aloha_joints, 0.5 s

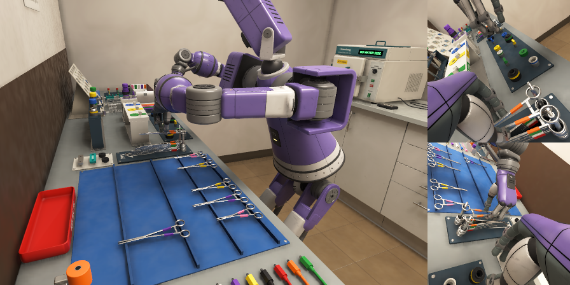R joints -46 64 91 115 116 -81 -44, 299 -436 167, 0 0 -100, 71 70 0, 28, tips 15 25 125, 24 68 125, 6 68 125, -10 40 66. L joints 115 -8 -91 82 88 -52 1, 391 -269 93, 0 1 -100, -2 100 1, 13, tips 15 -30 124, 23 -60 126, 6 -58 125, -11 -43 56. Torso joints 425. Base. Camera 620 762 462, -37 -85 -37, -92 39 3
[2.009, -0.135, -1.595, 1.423, 1.544, -0.908, 0.014, 0.14, 0.015, -0.030, 0.124, 0.023, -0.060, 0.126, 0.006, -0.058, 0.125, -0.011, -0.043, 0.056, -0.802, 1.121, 1.584, 2.001, 2.023, -1.421, -0.760, 0.29, 0.015, 0.025, 0.125, 0.024, 0.068, 0.125, 0.006, 0.068, 0.125, -0.010, 0.040, 0.066, 0.425, 0.000, 0.000, 0.000]

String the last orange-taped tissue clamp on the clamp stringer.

[1.948, -0.133, -1.609, 1.396, 1.544, -0.881, -0.032, 0.00, 0.017, -0.041, 0.121, 0.022, -0.053, 0.124, 0.006, -0.054, 0.123, -0.010, -0.043, 0.056, -0.802, 1.122, 1.584, 2.001, 2.023, -1.421, -0.760, 0.29, 0.015, 0.025, 0.124, 0.024, 0.068, 0.125, 0.006, 0.068, 0.125, -0.010, 0.040, 0.066, 0.425, 0.000, 0.000, 0.000]
